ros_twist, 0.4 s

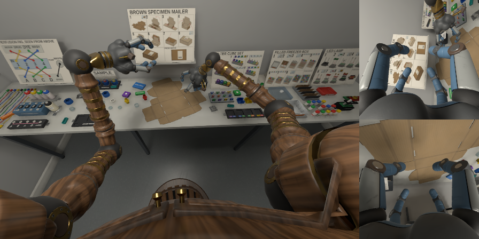R 827 -186 155, 37 34 -86, 45 75 49, 99, tips 0 -60 179, 59 0 179, 0 59 179, -59 0 179. L 713 64 456, 60 -75 -27, -79 -50 -36, 75, tips 0 47 179, 48 0 179, 0 -48 179, -48 0 179. Base. Head -8 56. Camera 109 -11 763, 56 -8 -83, -14 -99 0

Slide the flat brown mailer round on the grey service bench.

right_twist: {linear: {x: 0.000, y: 0.000, z: 0.000}, angular: {x: 0.00, y: 0.00, z: 0.00}}
right_gripper: {position: 0.100}
right_thumb: {thumb_x: 0.000, thumb_y: 0.000, thumb_z: 0.000}
right_index: {index_x: 0.000, index_y: 0.000, index_z: 0.000}
right_middle: {middle_x: 0.000, middle_y: 0.000, middle_z: 0.000}
right_ring: {ring_x: 0.000, ring_y: 0.000, ring_z: 0.000}
left_twist: {linear: {x: 0.013, y: -0.012, z: -0.035}, angular: {x: 0.27, y: -0.02, z: -0.07}}
left_gripper: {position: 0.076}
left_thumb: {thumb_x: 0.000, thumb_y: 0.000, thumb_z: 0.000}
left_index: {index_x: 0.000, index_y: 0.000, index_z: 0.000}
left_middle: {middle_x: 0.000, middle_y: 0.000, middle_z: 0.000}
left_ring: {ring_x: 0.000, ring_y: 0.000, ring_z: 0.000}
cmd_vel: {linear: {x: 0.000, y: 0.000}, angular: {z: 0.000}}
head: {pan: 0.00, tilt: 0.00}
